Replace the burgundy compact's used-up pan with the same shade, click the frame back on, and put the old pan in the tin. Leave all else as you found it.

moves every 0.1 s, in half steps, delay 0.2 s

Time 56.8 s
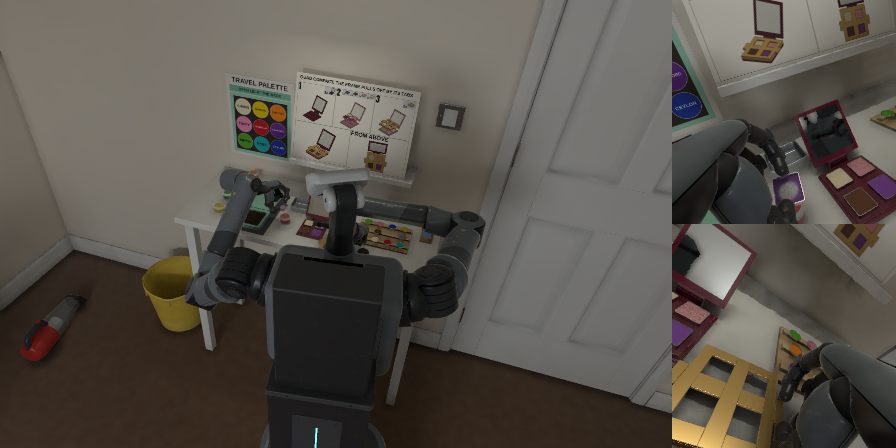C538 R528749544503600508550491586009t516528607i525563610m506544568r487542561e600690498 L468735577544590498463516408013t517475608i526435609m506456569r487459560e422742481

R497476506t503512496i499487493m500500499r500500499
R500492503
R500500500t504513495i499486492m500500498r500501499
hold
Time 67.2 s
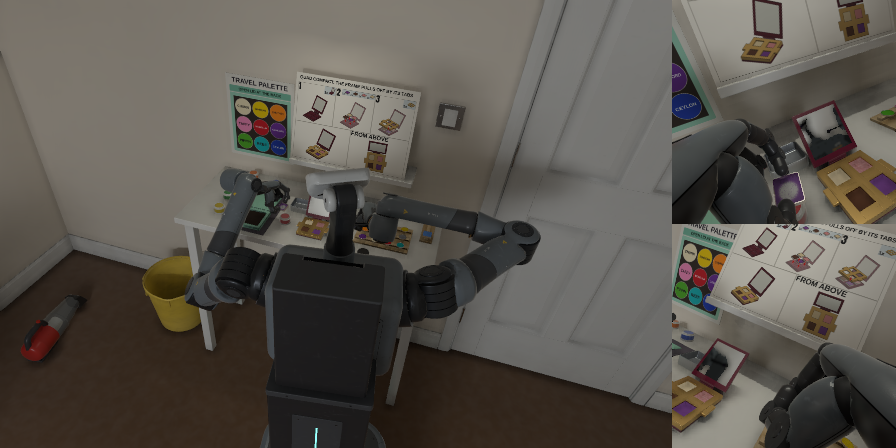C538 R531724543473587542517461591000t534546586i523538620m506544575r487540567e626681475 L468735577544590498463516408013t517475608i526435609m506456569r487459560e422742481

Rt492496511i502522508m500501512r500499505
Rt493482529i504543508m500510531r500501524
Rt491455537i506561503m500538545r499527549
Rt486442531i505549500m500559536r496554549
Rt488455509m500552518r495563528
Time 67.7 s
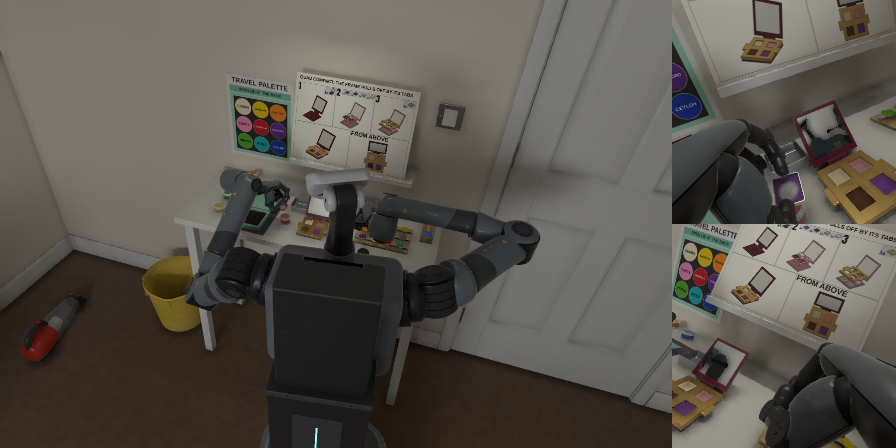C538 R531724543473587542517461591000t532542603i525563628m506548597r487539582e626681475 L468735577544590498463516408013t517475608i526435609m506456569r487459560e422742481

Rt491478498i502515496m500525502r497537507
Rt495491497m500510499r498517498
Rr499508498
Rm500504500
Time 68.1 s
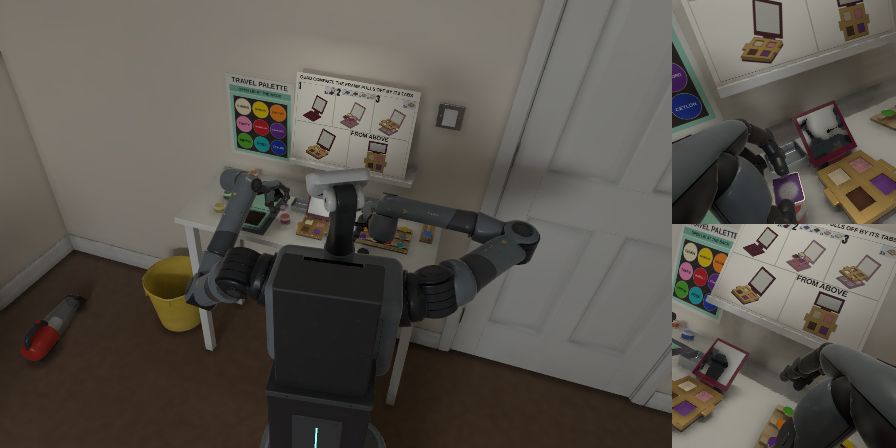C538 R531724543473587542517461591096t518490623i529603625m506603625r483600623e626681475 L468735577544590498463516408013t517475608i526435609m506456569r487459560e422742481

hold
Rr500501500
hold
hold
hold
